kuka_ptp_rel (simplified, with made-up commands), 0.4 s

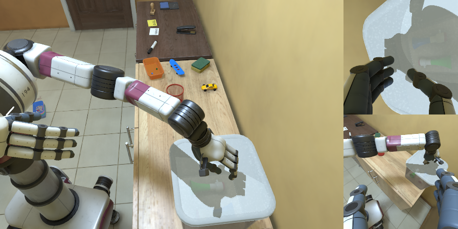R joints 170 57 50 129 -47 -41 84, 398 -109 516, 47 64 -61, 87 -47 17, 126, tips 0 -75 145, 23 74 147, 0 74 147, -23 74 147. L joints 85 -6 122 31 44 74 -150, 789 21 255, 53 -4 -85, -84 5 -53, 24, tips 0 21 144, 23 -21 147, 0 -21 146, -23 -21 147. Torso joints 337. Camera 711 -366 903, -14 66 -74, 98 20 -1

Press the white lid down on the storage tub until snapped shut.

R: PTP_REL {A1 -0.50, A2 -0.20, A3 0.01, A4 -0.41, A5 0.08, A6 0.08, A7 -0.38}
L: PTP_REL {A1 -0.91, A2 1.05, A3 -4.43, A4 1.16, A5 3.23, A6 -1.71, A7 1.64}
L: GRIP(27.6)
L: SET_thumb({thumb_x 0.0, thumb_y 1.1, thumb_z 0.1})
